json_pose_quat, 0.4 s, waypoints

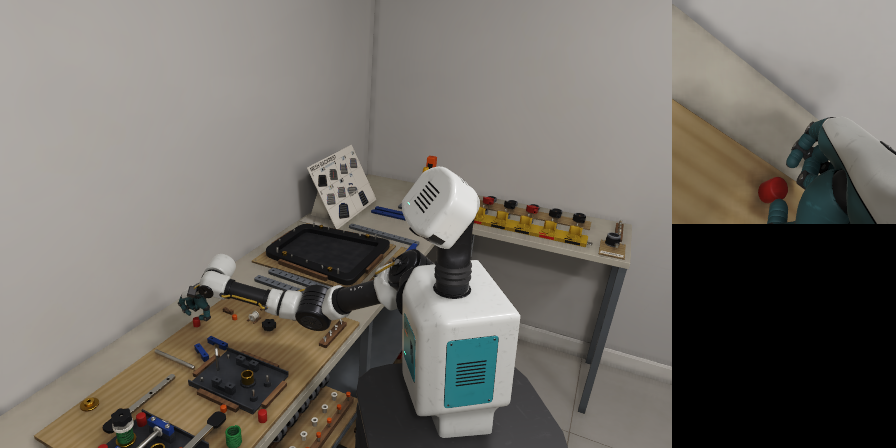R 591 -580 837, 0 0 -100, 81 -58 0, 20, tips 16 23 107, 17 71 108, 6 43 74, -10 40 66, -21 39 59. Base. Camera 338 784 1773, -12 -90 -42, -99 12 2
{"arm": {"position": [0.591, -0.580, 0.837], "rotation": [0.000, -0.889, -0.458, 0.002], "gripper": 0.020, "thumb": [0.016, 0.023, 0.107], "index": [0.017, 0.071, 0.108], "middle": [0.006, 0.043, 0.074], "ring": [-0.010, 0.040, 0.066], "little": [-0.021, 0.039, 0.059]}, "base": [0.000, 0.000, 0.000]}

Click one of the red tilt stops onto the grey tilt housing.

{"arm": {"position": [0.589, -0.580, 0.822], "rotation": [-0.001, -0.889, -0.458, 0.001], "gripper": 0.011, "thumb": [0.017, 0.028, 0.107], "index": [0.017, 0.062, 0.108], "middle": [0.006, 0.043, 0.075]}}
